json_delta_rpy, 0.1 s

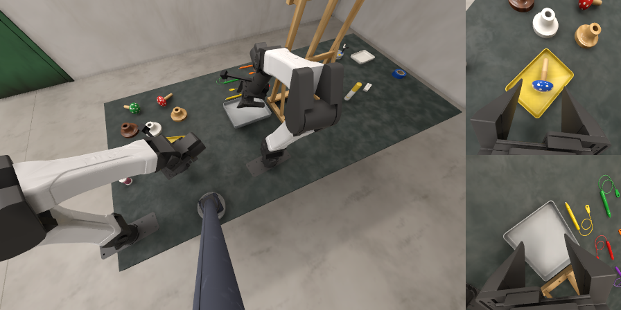R 346 -306 110, 33 8 -94, 85 -47 25, 75. L 268 50 96, 59 7 -81, 18 -98 4, 75. Camera -106 -30 624, 38 -21 -90, -48 -88 0

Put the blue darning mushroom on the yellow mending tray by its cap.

{"left": {"position": {"x": -5.7, "y": 3.4, "z": 16.3}, "rotation": {"roll": -2.6, "pitch": -1.4, "yaw": -0.1}}}
